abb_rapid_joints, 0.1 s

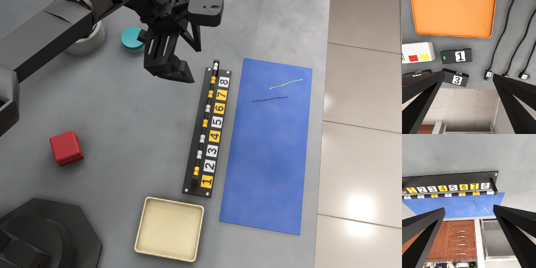R joints 74 8 103 -32 65 87, 269 -107 934, 50 -1 -87, 1 100 -1, 66. L joints 1 -4 99 -2 85 0, 395 471 999, -2 3 -100, 1 100 3, 66. Camera 333 -495 1547, -4 38 -92, 99 17 2
T_ROB_R: MoveAbsJ [73.6,7.8,102.9,-32.3,64.5,86.8], vmax, fine, tool0;
T_ROB_R: g_MoveTo 66.0;
T_ROB_L: MoveAbsJ [0.9,-3.8,99.3,-1.8,85.5,0.5], vmax, fine, tool0;
T_ROB_L: g_MoveTo 66.0;

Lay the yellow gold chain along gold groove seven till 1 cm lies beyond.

Stop;
